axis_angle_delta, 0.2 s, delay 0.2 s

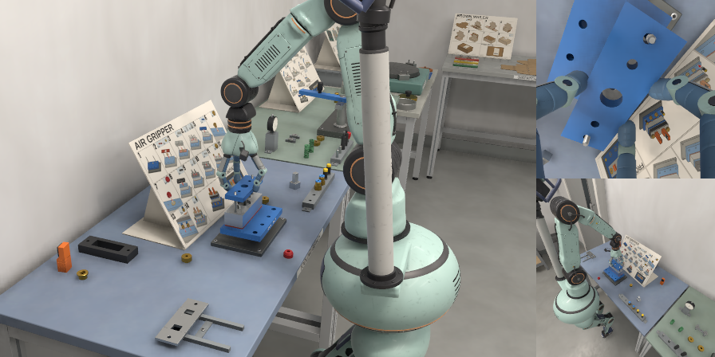R 312 -7 140, -1 1 -100, 100 -1 -1, 54, tips 0 -45 147, 27 16 145, -25 16 145. Base. Camera -201 1256 768, 30 -86 -41, -94 -34 3

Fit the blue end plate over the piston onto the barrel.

position: -0.3 0.2 0.0; rotation: -0.82 0.02 0.58 0.1; gripper: 3.8; thumb: 0.0 1.9 -0.5; index: 0.0 -1.1 -0.2; middle: 0.1 -1.2 -0.3
base: 0.0 0.0 0.0
